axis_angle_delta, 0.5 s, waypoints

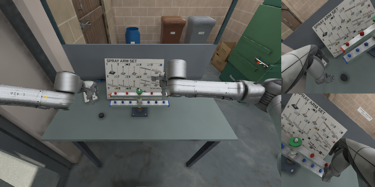R 631 -129 201, 0 0 -100, 100 0 0, 28, tips 15 20 122, 17 82 123, 6 47 80, -11 43 71. L 590 258 178, 0 0 -100, -100 1 0, 29, tips 13 -19 134, 17 -82 135, 7 -47 80, -11 -44 71. Base. Head -1 45. Camera 137 0 662, 71 -1 -71, -1 -100 0

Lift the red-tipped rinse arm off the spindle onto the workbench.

right position: 0.1 -0.1 0.0; gripper: 2.8; thumb: 0.0 0.0 0.0; index: 0.0 0.0 0.0; middle: 0.0 0.0 0.0; ring: 0.0 0.0 0.1
left position: 3.2 -8.7 3.8; rotation: 0.62 0.76 -0.18 0.3; gripper: 2.9; thumb: 0.0 0.0 0.0; index: -0.1 0.1 0.0; middle: -0.1 0.0 0.1; ring: 0.0 0.0 -0.1
base: 0.0 0.0 0.0
